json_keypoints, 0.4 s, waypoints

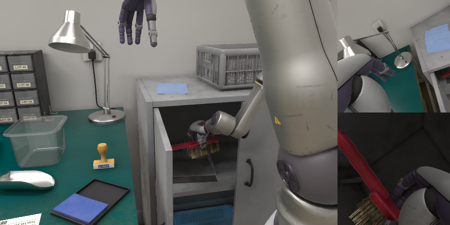R 715 -99 660, 35 -28 -90, 94 11 33, 30, tips 16 27 136, 25 74 138, 6 73 138, -14 71 134. L 517 241 1121, 0 0 -100, -100 0 0, 106, tips 17 12 136, 28 -115 137, 6 -116 138, -18 -116 134. Camera -154 553 1157, 82 -48 -31, -51 -86 -1
{"right": {"points": [673.3, -65.6, 767.4, 691.9, -101.3, 651.7, 738.5, -96.0, 668.2], "thumb": [16.5, 27.4, 136.4], "index": [24.6, 74.3, 137.6], "middle": [5.5, 72.9, 137.9], "ring": [-13.5, 70.7, 133.8]}, "left": {"points": [516.9, 240.6, 1240.9, 454.2, 240.7, 1120.8, 579.8, 240.5, 1120.9], "thumb": [16.5, 12.1, 135.8], "index": [28.4, -114.9, 137.3], "middle": [5.5, -115.6, 137.8], "ring": [-17.6, -116.0, 133.8]}}

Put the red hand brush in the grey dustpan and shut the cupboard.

{"right": {"points": [737.1, -70.1, 706.5, 763.9, -108.4, 594.6, 796.5, -104.5, 606.5], "thumb": [17.5, 57.2, 126.5], "index": [23.6, 57.3, 132.6], "middle": [5.5, 62.6, 133.9], "ring": [-13.5, 66.1, 132.4]}, "left": {"points": [516.9, 240.7, 1240.9, 454.1, 240.8, 1120.9, 579.7, 240.6, 1120.9]}}
